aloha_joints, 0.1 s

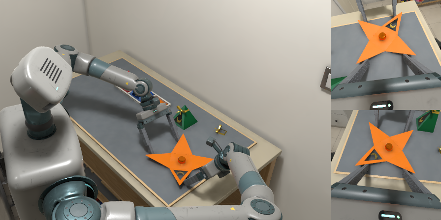R joints 81 18 -101 87 -72 49 -49, 580 93 28, -17 54 -82, 96 29 0, 128. L joints 60 71 -79 113 -82 49 -43, 520 295 27, 15 -55 -82, -96 -27 1, 128. Torso joints 688. Base. Camera 39 -761 1115, 33 72 -61, 91 -40 2
[1.042, 1.245, -1.383, 1.977, -1.437, 0.859, -0.742, 1.00, 1.413, 0.322, -1.769, 1.519, -1.254, 0.862, -0.853, 1.00, 0.688, 0.000, 0.000, 0.000]

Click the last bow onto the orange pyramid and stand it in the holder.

[0.933, 1.278, -1.334, 1.924, -1.194, 0.717, -1.015, 1.00, 1.299, 0.378, -1.659, 1.493, -1.147, 0.828, -1.028, 1.00, 0.688, 0.000, 0.000, 0.000]
